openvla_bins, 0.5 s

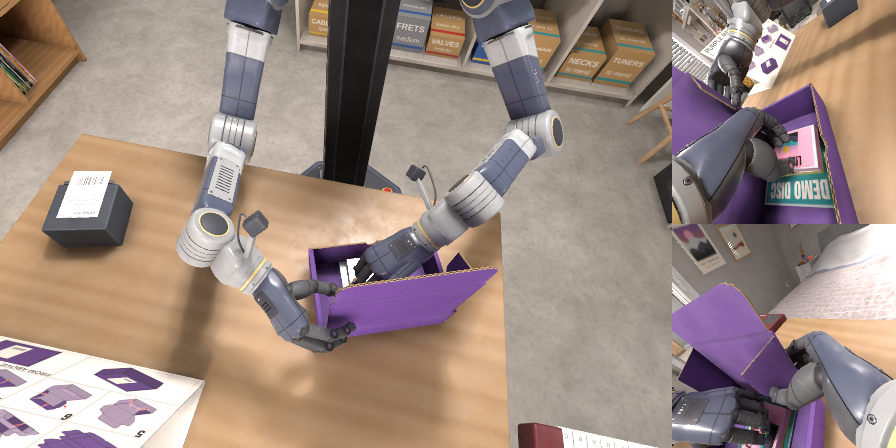R 10 138 576, 85 14 51, 16 86 -49, 39, tips 14 18 125, 21 72 126, 4 73 126, -13 73 122, -27 77 110. L 71 97 702, -18 56 81, 88 -28 39, 24, tips 13 -28 124, 21 -67 125, 4 -67 125, -13 -68 122, -27 -70 109. Base. Camera 1475, 5 -50 -86

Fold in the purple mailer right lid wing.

130 129 127 128 128 127 80 129 124 128 128 120 128 128 120 128 128 120 128 128 124 128 128 128 128 128 128 128 137 129 129 127 128 128 128 128 128 128 128 128 128 128 128 128 128 128 128
